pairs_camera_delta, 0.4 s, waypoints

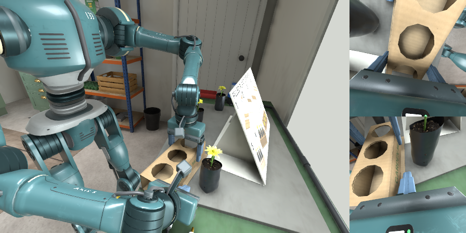R 29 204 448, 38 19 91, 88 22 -41, 0. L 35 123 556, -1 88 47, -87 -23 43, 91. Base. Camera 415, 3 -89 -46

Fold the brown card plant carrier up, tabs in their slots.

R: position x=-2 y=+2 z=+3 rotation rx=+0.3 ry=-0.9 rz=+0.4 grip=+1 | L: position x=+4 y=+7 z=+2 rotation rx=+0.2 ry=-0.9 rz=-0.3 grip=+15 | base forward=+0 left=+0 turn_left=+0.0
